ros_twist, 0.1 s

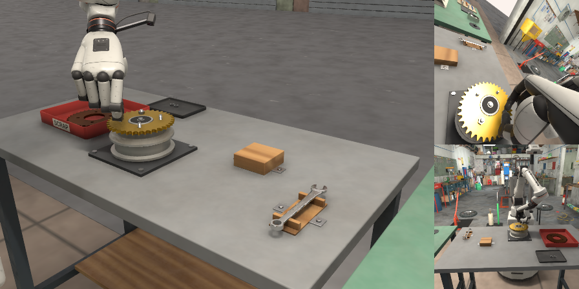R 522 41 87, 0 -2 -100, -63 -78 1, 0, tips 24 51 154, 26 79 157, 9 64 90, -14 61 80, -31 59 73. Base. Camera 18 -751 409, 66 64 -39, 69 -73 -1

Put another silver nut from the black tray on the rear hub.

twist: {linear: {x: 0.008, y: 0.006, z: -0.001}, angular: {x: 0.04, y: 0.03, z: -2.06}}
gripper: {position: 0.000}
thumb: {thumb_x: 0.000, thumb_y: 0.000, thumb_z: 0.000}
index: {index_x: 0.000, index_y: 0.000, index_z: 0.000}
middle: {middle_x: 0.000, middle_y: 0.000, middle_z: 0.000}
ring: {ring_x: 0.000, ring_y: 0.000, ring_z: 0.000}
little: {little_x: 0.000, little_y: 0.000, little_z: 0.000}
cmd_vel: {linear: {x: 0.000, y: 0.000}, angular: {z: 0.00}}
